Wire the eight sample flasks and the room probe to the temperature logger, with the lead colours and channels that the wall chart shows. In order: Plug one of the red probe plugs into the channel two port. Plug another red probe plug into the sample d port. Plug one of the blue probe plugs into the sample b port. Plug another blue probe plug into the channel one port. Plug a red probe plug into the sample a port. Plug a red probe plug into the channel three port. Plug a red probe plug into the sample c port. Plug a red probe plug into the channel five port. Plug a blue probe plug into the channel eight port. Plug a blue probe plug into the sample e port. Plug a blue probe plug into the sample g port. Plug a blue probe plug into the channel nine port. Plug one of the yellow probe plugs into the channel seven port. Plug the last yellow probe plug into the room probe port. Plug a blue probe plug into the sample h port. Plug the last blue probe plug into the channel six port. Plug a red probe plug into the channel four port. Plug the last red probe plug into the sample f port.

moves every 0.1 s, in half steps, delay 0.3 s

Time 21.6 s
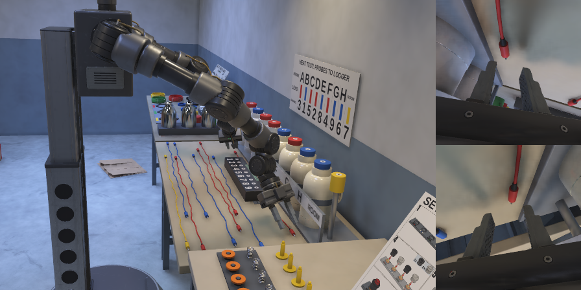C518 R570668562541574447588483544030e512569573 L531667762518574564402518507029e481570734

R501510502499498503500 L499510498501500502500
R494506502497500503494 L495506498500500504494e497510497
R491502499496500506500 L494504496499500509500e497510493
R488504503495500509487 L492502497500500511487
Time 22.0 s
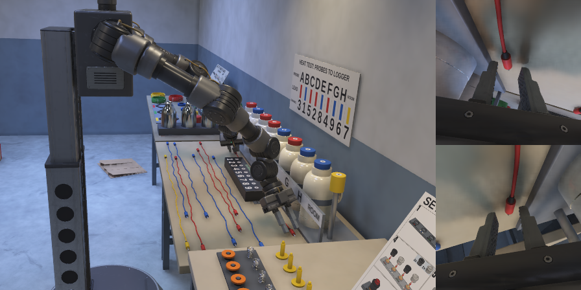C518 R572672563542575448588483545030e510572576 L533671763519574565402518509029e480574730

R490502502495500509500 L493502492502500510500
R491504504495500509500 L495504493501500508500
R494502502497500508500 L497504493501500508500
R495502504497500508497 L496502495500500506500
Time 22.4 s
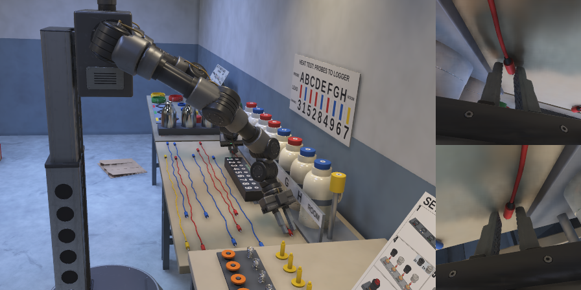C518 R571672563538575446588488546017e509574579 L531672762514575564401511509016e480576727

L497500497500500504500
L498500501
L500500500
R499500498500500500493 L500500500500500500492
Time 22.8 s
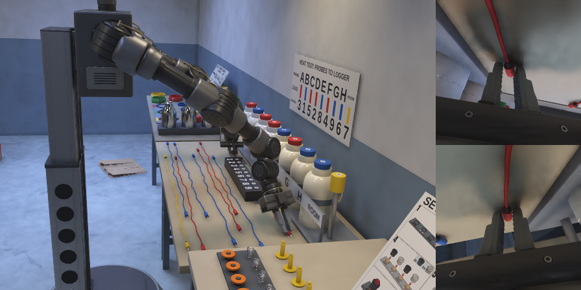C518 R569673564534575444589494546014e508576584 L530673761510575565401506509016e480577723

R500500500500500500493 L500500500500500500492
R498500501500500500495 L500500500500500500492
R498500501500500500495 L500500500500500500494
R500500500500500500495 L500500500500500500494
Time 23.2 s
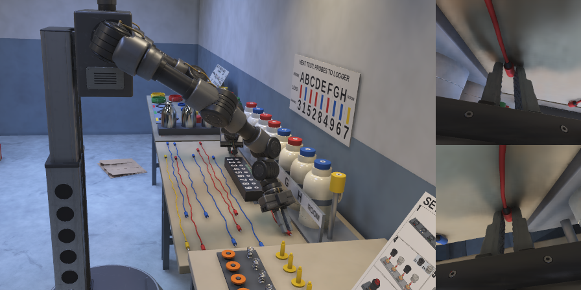C518 R569673564534575444589495546011e508576584 L530673761510576565401505509012e480578722

L500500500500500500495
hold
hold
hold
hold
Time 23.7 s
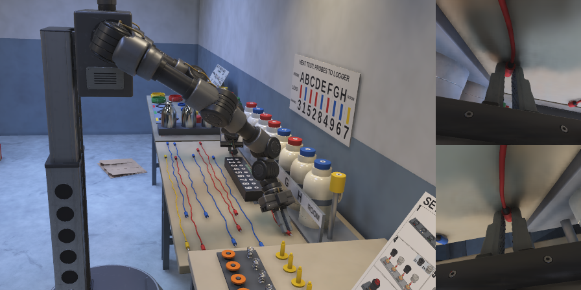C518 R569673564534575444589495546011e508576583 L530673761510576565401505509011e480578722

R498488501504502498500 L498488501497496497500
R496474502510504498500 L496470502493494492500
R492448506518506497500 L495440504487488488500
R487428512524508495500 L491418504479484485500
R485414517530510494500e523410402 L493400503475480480500
R483412522530512494500 L494398502474480478500
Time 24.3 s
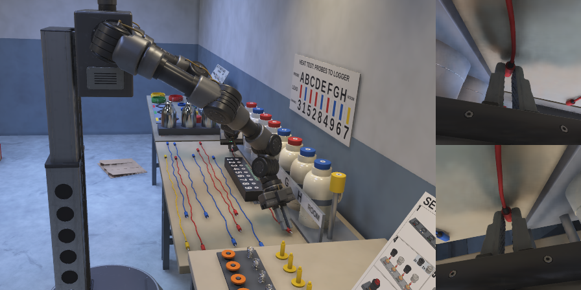C518 R568668565534578448590490543011e512568574 L530667761511578561401511504011e481570734

R484410528533514495500 L498396501472480479500e470422595
R484414535533514495500 L499400498472480479500e468426580
R485416543533516495500 L502398495472480479500e466426570
R483418548531518496500 L505400491472480479500e468422559
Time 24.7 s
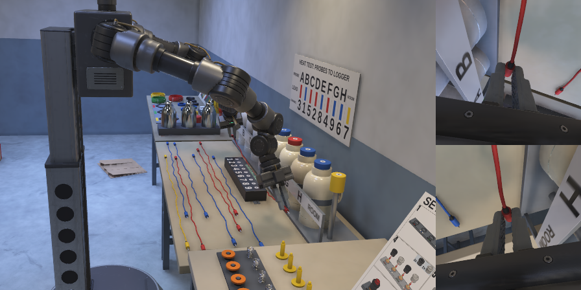C518 R565649570534586463592477532011e515551555 L529646761516586548404525487011e477553757

R484420556531518496500 L509402490472480479500e467430550
R483422565533520495500 L512404487470482480500e464432545
R485426573533520497500 L515408483471482482500e468440537
R486430581533522497500e503462503 L520412479473484481500e470452527
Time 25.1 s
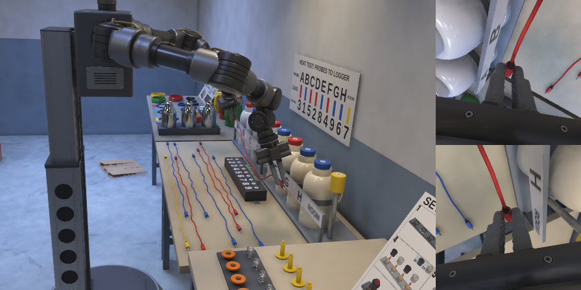C518 R562632580535592480594468514011e514540545 L530625759524591533412535468011e470537770

R484438589531524496500e509460518 L522418476473484481500e471466525
R485442595531524496500e511468526 L526422474473484481500e474470521
R486448599529524497500e511480532 L527430472473486483500e482478514
R486456603529524497500e514478544 L528436467473486483500e492492507
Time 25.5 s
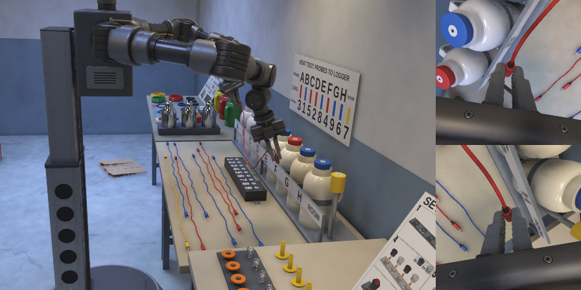C518 R559617597536593496593464491011e515532546 L533606755534592517422538450011e463527777

R487464605528524495500e515474552 L532442463474488485500e492488506
R486470609528524495500e516484560 L534450462474488485500
R486476614528524495500e515496567 L535456460475488486500
R488484613527524493500 L535466458475488486500
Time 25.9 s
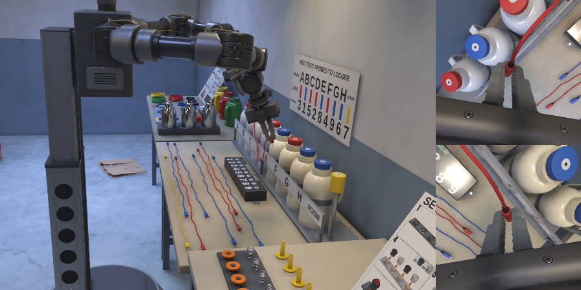C518 R556607618539591509588465467011e517527555 L540592748544590504433536435011e460523779

R487492611526524494500 L535472453478488488500e507520495
R488496613526524494500 L538476450478488488500e513518490
R488506613526524494500 L537484448478488488500
R488512609526522494500 L537490448478488489500
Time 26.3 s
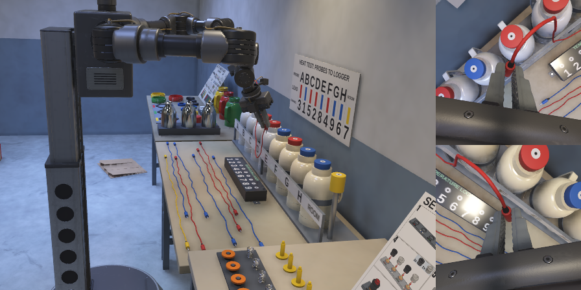C518 R553603642546587519578471445011e520528570 L547584739553585493443529423011e461524779

R487518611526520494500 L537496444478488489500
R488524607525520492500 L536504444478488489500
R487532605525520492500 L535510443478488489500
R486538603525518492500 L534514441478486489500
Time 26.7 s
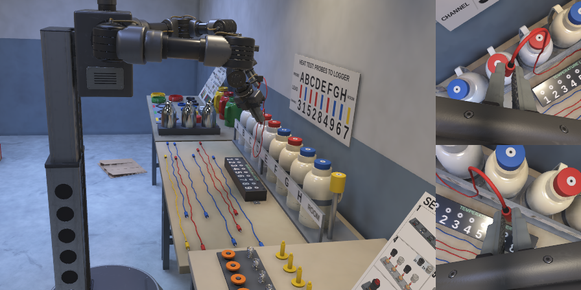C518 R551606666553581526567480428011e520535589 L555582727560579485452520415011e465528775

R486544599527516491500 L533522439479486491500
R484550593527516493500 L533526437481486491500e522538474
R476554573524512495500 L532532446484488492500e518536475
R463558552519510494500 L528536458486490493500
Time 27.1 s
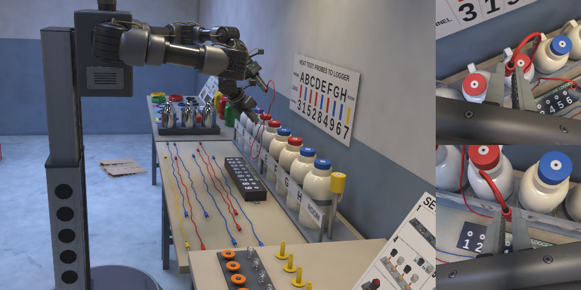C518 R548614689561573532555491417011e515547605 L563585715567571479462509408011e470535770

R445562525 L522540476491492495500
R437566500506502498500e483542507 L518540491
R449576491e483536507 L515542500
R471584492e481534512 L509544501
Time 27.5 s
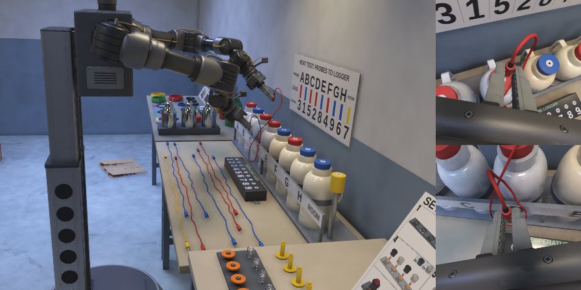C518 R540626701566566536548501412011e509558614 L569593706572566478469501405011e473543764

R495590498e477534518 L504546500
R507588501e474534521 L501544502
R509568501 L498532501
R504542500 L498520501
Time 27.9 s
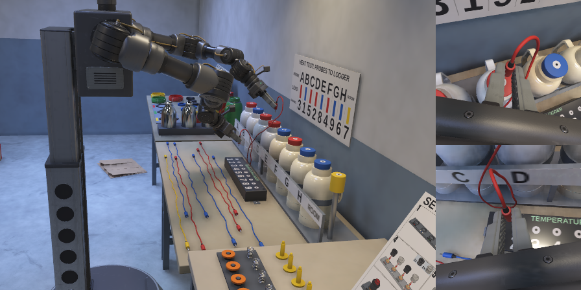C518 R533643699566565537547501412011e505566616 L571603706572566478470501405011e474549762

R502520499 L500508500
L499502498
hold
hold
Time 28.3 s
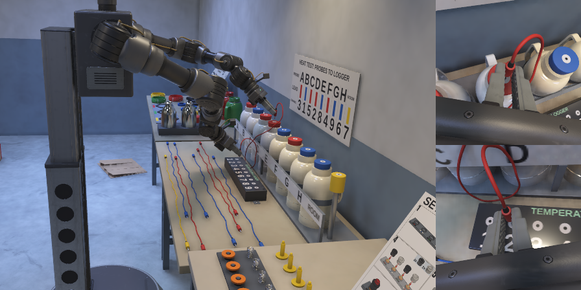C518 R535654700566565537547501412011e501571619 L571607706572566478470501405011e473552762

R500504500 L499504503498500501500
R500510500 L499508503
R500512500 L500510500497500499500
R500510500 L500510500
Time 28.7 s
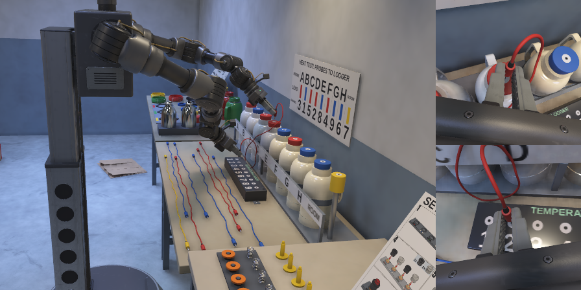C518 R535654700566565537548501412011e501571619 L571608706572566478470501405011e473552762

R500510500 L500510500
R500510500 L500510500
R500512500e492514497 L500512500
R500512500e491518495 L498512501
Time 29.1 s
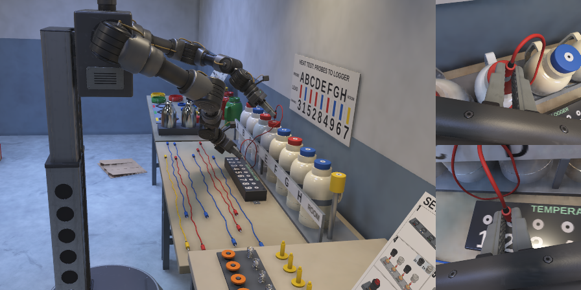C518 R535657700566565537548501412011e500572620 L571610706572565477470500405011e473554762

R498512501 L498512501
hold
hold
hold
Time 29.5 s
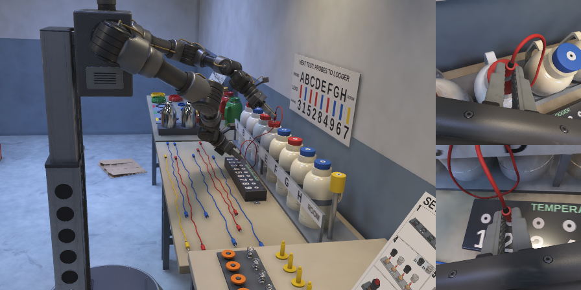C518 R535659700567565537547501412011e498575619 L571611706573564477470500405011e472555762

R500510500 L500516500
R500516500 L500526500
R500524500 L500528500
R500528500 L500534500
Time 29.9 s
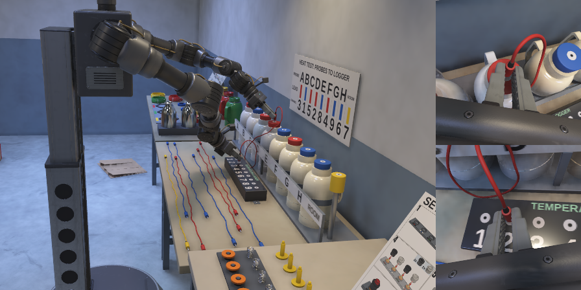C518 R535659700567565537547501412011e498575619 L571612706573564477470500405011e472555762

R500530500e488522496 L500538500
R501524502e491522493 L500536500
R500526500
R500524500
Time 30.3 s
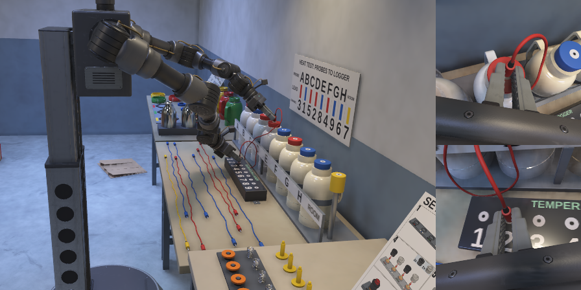C518 R535661700568563537547501412011e496578620 L571614706574563477470500405011e472557761

R501516502 L500522500
R501508502 L501512502
R501502502 L500504500e508480499
R501500502 L500500500e509484496
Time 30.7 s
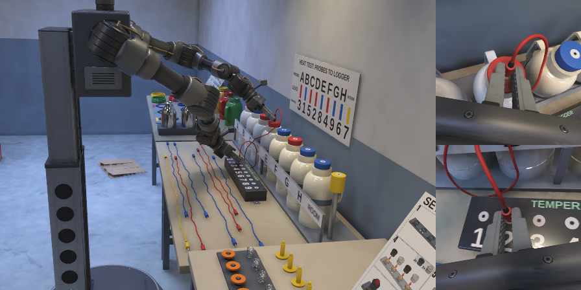C518 R535661700568563537547501412011e496579619 L571614706575562477470500404011e472558761

hold
R500502500 L500502500
hold
hold
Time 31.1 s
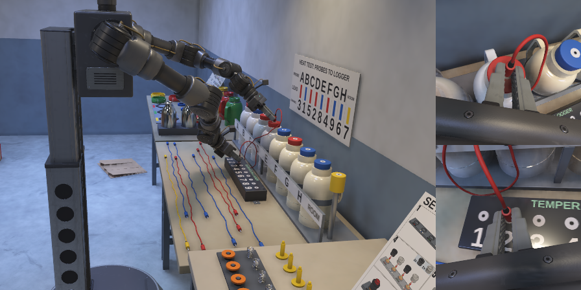C518 R535661700566565537547501412011e497578618 L571614706573565477470500405011e473556761

R500502500500500500511 L500502500501500502511
hold
hold
hold
R495496498 L496496502
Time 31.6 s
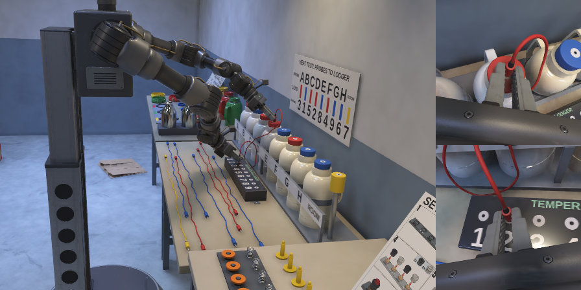C518 R535661700567565537548501412021e497578618 L571614706572565477470500405020e473556761

R489488494 L488490503
R474474485 L477480507
R457458474 L464466513
R447446470e528486458 L456458514
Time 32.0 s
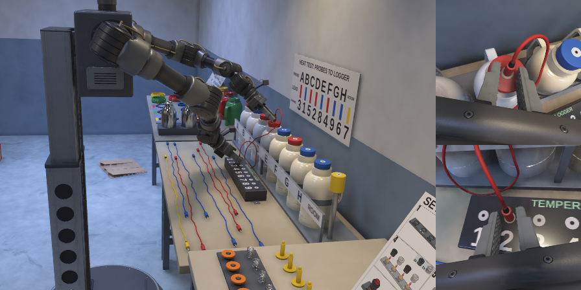C518 R534660700566565537548501412022e498578617 L571614706572565477470500405022e472555762

R445442466e524490458 L451456513
R453444463498498501500e518498454 L454460515500504504500
R470452463494494502500e514504451 L460468514499508513500
R490462461493490503500e513504447 L470478510499514520500
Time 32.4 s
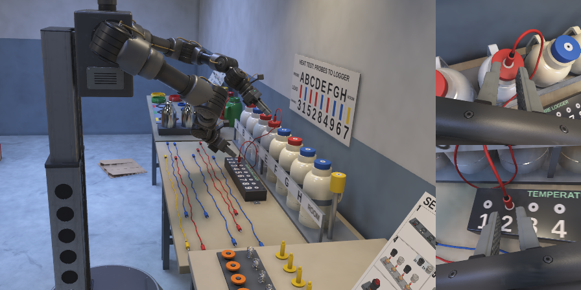C518 R525651694566565537548501412022e503575608 L563607709572565477470500405022e467551770

R508470456492488506500e515498442 L478486509498518527500
R519474447488486507520e517492441 L480492510500522530520
R524476438485482506500e518484439 L479496513500524532500
R529478428481480508500e520478433 L479500517501524534500
